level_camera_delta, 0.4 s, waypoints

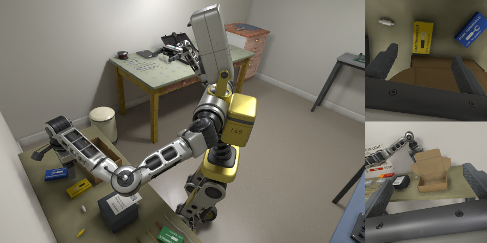R -77 434 1151, -59 7 -80, -80 3 59, 110. L -388 677 557, -10 99 3, -65 -9 75, 85. Base. Camera 843, 5 60 80, 100 -8 0

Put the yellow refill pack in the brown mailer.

L500651508497486488500 B500500500
